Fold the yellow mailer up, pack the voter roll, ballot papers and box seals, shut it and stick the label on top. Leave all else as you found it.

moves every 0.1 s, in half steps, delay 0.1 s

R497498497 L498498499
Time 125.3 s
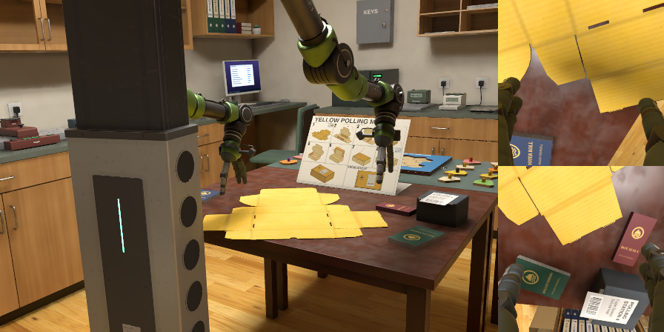C512 R599586600500600500541500591126t500425646i512574647m488574647e550502556 L482600636500600500459500409126t500575645i512426647m488426647e436513591

E510497
E535490
E565482
E585477
E585477
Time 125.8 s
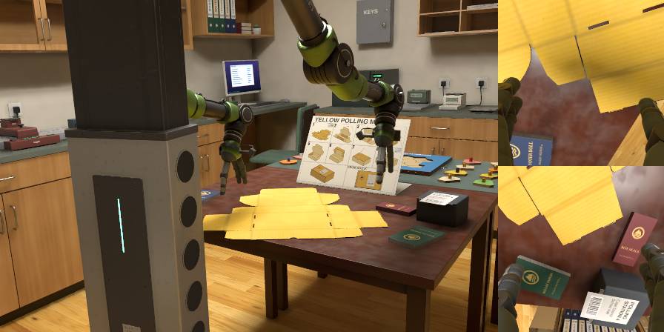C512 R599586600500600500541500591126t500425646i512574647m488574647e550502556 L482600636500600500459500409126t500575645i512426647m488426647e436513591

R497496500 E563483
hold
hold
hold
hold
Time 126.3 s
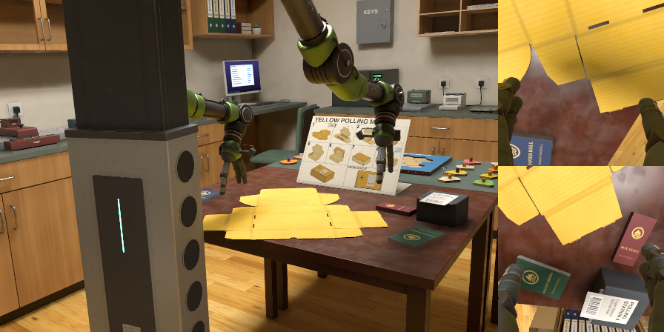C512 R599586601500600500541500591126t500425646i512574647m488574647e550502556 L482600636500600500459500409126t500575645i512426647m488426647e436513591

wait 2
R502510525510516483500 L499508513513478494500
R508522551521532464500 L500516529526456489500
R508526573529548452500 L500520539535438484500
R505522579534556450500 L498516540536430482500
R499514577536562453500 L497508538535426480500
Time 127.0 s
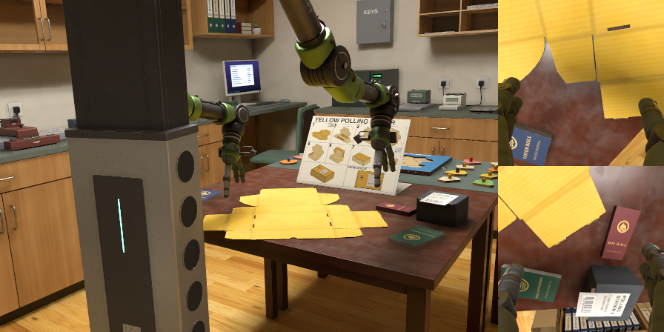C512 R600589607514599507551487585126t500425646i512574647m488574647e547504556 L483602640503599510476511404126t500575645i512426647m488426647e433515588

R495510572539566459500 L494502536530424478500
R488504567540570467500 L491496533527422477500
R480502559542570472500 L489490529522422475500
R474498553543572479500 L487486525516420473500
R468498547544574485500 L486480522513420470500
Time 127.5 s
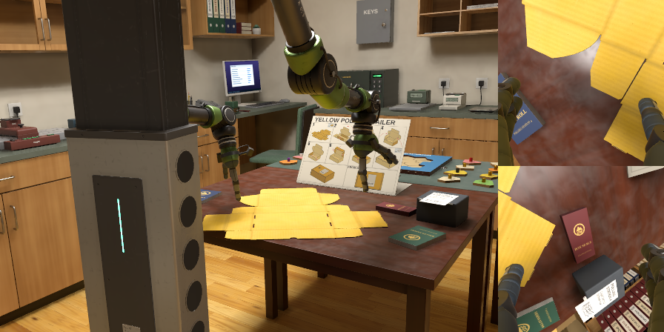C512 R600591622546587516573452548126t500425646i512574647m488574647e539509554 L482603648505594533529530409126t500575645i512426647m488426647e424520579

R462496543542574492500 L485476515510422469500
R455498537543574498500 L484472514507422466500
R447496534544574505500 L483468510504424465500
R441498531544574511500 L484466507502428464500
R436498529544572515500 L488474503501448473500
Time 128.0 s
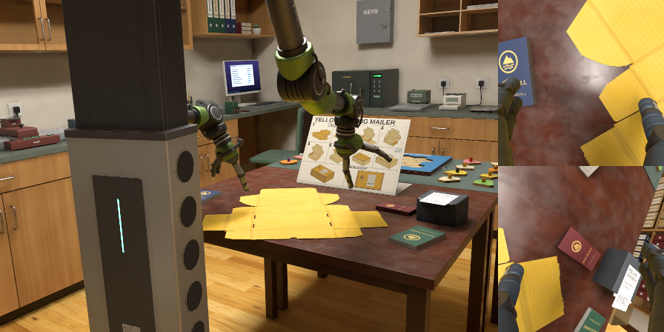C512 R594591631559580513581441492126t500425646i512574647m488574647e531513550 L479598652504591541577523440126t500575645i512426647m488426647e416523570

R431500527544570520500 L492484501
R427500528542570525500 L496492500501488493500
R426500526541566528500
R443500519530548524500
hold
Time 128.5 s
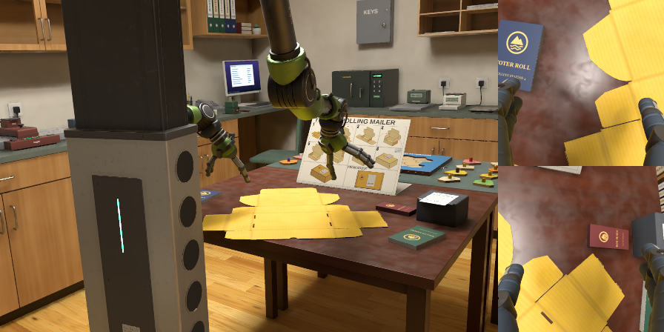C512 R580591637553584508570462440126t500425646i512574647m488574647e525516546 L478595652505591542590514460126t500575645i512426647m488426647e413523565

hold
R496498500
hold
hold
hold
hold
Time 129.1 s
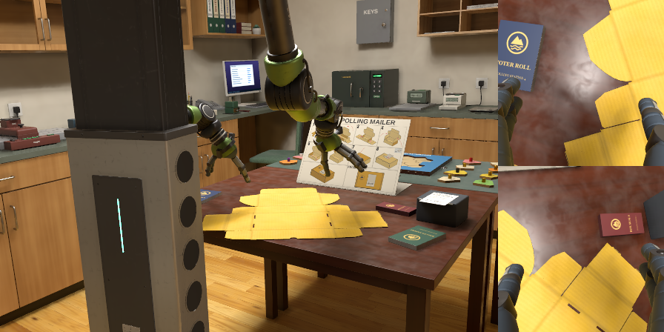C512 R576591638549587509564471429126t500425646i512574647m488574647e524517544 L478595652505590542590514460126t500575645i512426647m488426647e412523565

R498498496
R498496496 L498498496
hold
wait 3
Lt500505498i500495498m500495498
Lt500514493i500486493m500486493
